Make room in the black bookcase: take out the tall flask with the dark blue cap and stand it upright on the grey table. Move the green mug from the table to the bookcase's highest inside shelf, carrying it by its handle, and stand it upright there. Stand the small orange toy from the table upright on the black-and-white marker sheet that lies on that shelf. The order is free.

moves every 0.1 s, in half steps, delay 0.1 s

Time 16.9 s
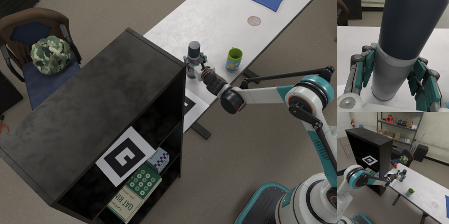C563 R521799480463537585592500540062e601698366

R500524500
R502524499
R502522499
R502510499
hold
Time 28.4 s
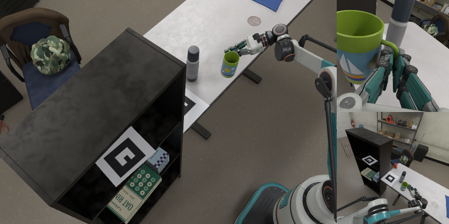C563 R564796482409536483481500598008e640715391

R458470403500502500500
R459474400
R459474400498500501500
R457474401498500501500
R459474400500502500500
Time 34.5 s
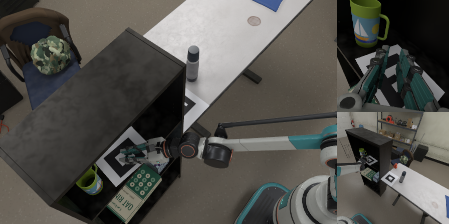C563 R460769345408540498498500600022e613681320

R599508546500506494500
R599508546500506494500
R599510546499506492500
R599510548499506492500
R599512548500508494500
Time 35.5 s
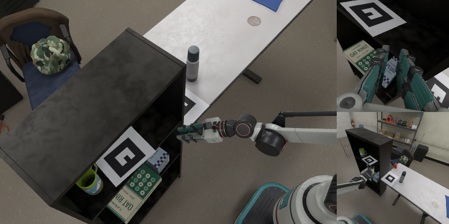C563 R513776371415551509511500599022e643673316

R577516577501510491500
R560514588499510492500
R540514598499512492500
R514514604501510491500
R487512605501508491500
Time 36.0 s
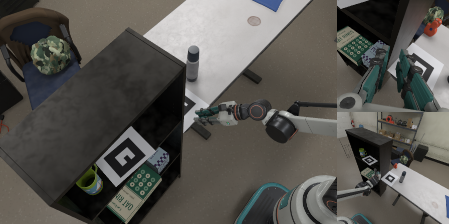C563 R527781396420558516519500598022e641674322

R463510599500506494500
R443508588500504496500
R431508580500504496500
R426510573
R422510568499502498500
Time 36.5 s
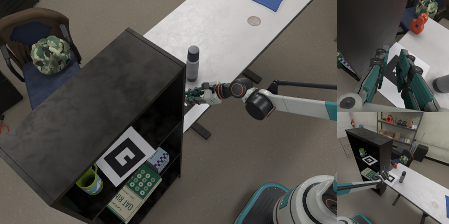C563 R512785418423561518523499597022e629679336

R419510566498502496500
R416510564
R416510564502502499500
R418510564502502499500
R419510561499502498500
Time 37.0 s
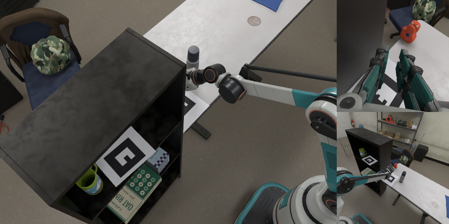C563 R487789438425564519524500597022e609694353

R429508553
R447506539500502500500
R469502524
R489498509
hold
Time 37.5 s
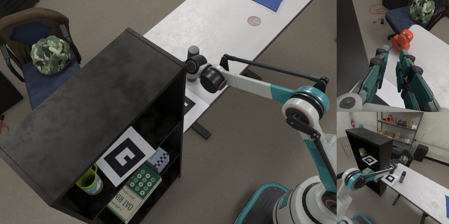C563 R474791448426565519525500597022e601703360

hold
hold
hold
R503498501
R503498503
hold
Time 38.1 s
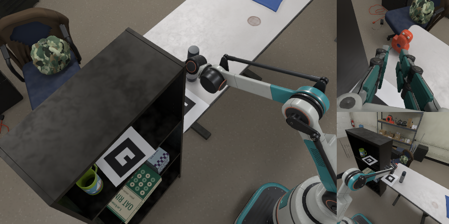C563 R474791448426565519525500597022e601704360

hold
hold
R485506510500500500540
R467516524500500500540
R449528538500500500540
R440534544500500500540
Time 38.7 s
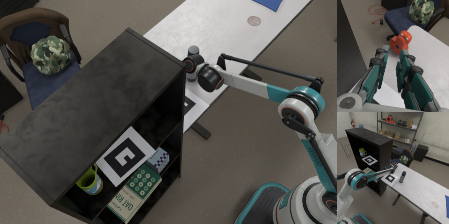C563 R469794452426565519525500597037e596712364

R439536542501500502536
R442536537
R446532531
R452530524
R463524515
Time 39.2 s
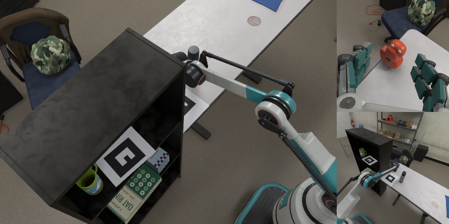C563 R452805463426565519525500597085e584735373

R473520509
R477516507
R477518507
R478520505
R482518503
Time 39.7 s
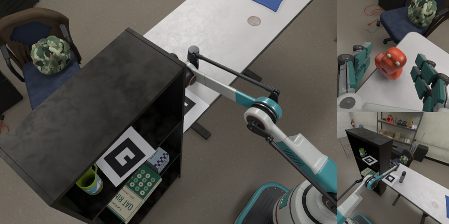C563 R444812466426565519525500597084e580749375

R491508499
R499498498
hold
hold
R501494502500500500460
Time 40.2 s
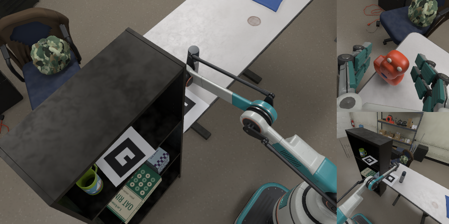C563 R442814466426564519525500597084e579752375

R500490504500500500460
R502492504500500500460
R503494501
R502496499500500500460
R502494499500500500490
